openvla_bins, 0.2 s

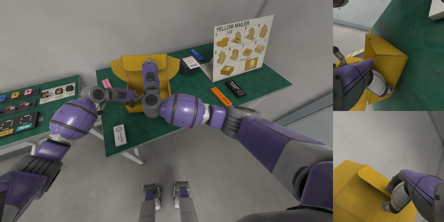R -83 -188 534, -7 -38 92, -5 -92 -38, 35, tips 15 23 124, 21 73 125, 5 72 124, -12 70 122. L -213 -85 650, -12 -20 97, -99 -3 -13, 7, tips 15 -35 125, 21 -57 125, 4 -57 125, -12 -53 122. Base. Head -4 59. Camera 1317, 0 -52 -86

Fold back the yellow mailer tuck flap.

129 135 109 140 128 128 86 128 129 128 128 128 128 128 127 129 128 128 128 128 128 128 128 128 128 0 128 128 128 128 127 128 128 128 128 128 128 128 128 128 128 128 128
